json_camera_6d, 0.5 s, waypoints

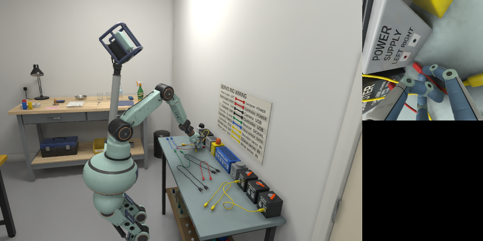R 163 213 1843, 54 71 44, -78 63 -6, 16, tips 0 29 102, 9 3 144, -8 3 143. Base. Camera 795, 3 -95 -32
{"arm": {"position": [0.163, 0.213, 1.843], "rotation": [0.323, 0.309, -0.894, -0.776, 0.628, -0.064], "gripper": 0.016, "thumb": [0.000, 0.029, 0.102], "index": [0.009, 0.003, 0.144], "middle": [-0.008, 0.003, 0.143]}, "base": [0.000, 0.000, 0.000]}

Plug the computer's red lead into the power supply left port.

{"arm": {"position": [0.165, 0.212, 1.843], "rotation": [0.323, 0.310, -0.894, -0.775, 0.629, -0.062], "gripper": 0.001, "thumb": [0.000, 0.029, 0.102], "index": [-0.004, -0.002, 0.135], "middle": [0.005, -0.002, 0.135]}, "base": [0.000, 0.000, 0.000]}
